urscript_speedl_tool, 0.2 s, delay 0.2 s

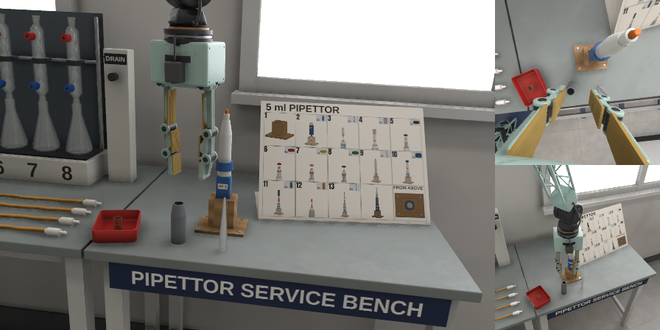R -105 260 852, 2 100 1, 93 -1 -37, 54. Base. Camera 430, 1 29 96, 100 -5 0

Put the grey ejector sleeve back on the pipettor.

speedl(in_tool([0.018, -0.014, 0.067, 0.01, 0.02, -0.22]), a=5)
rq_move(177)
set_base([0.000, 0.000, 0.00])
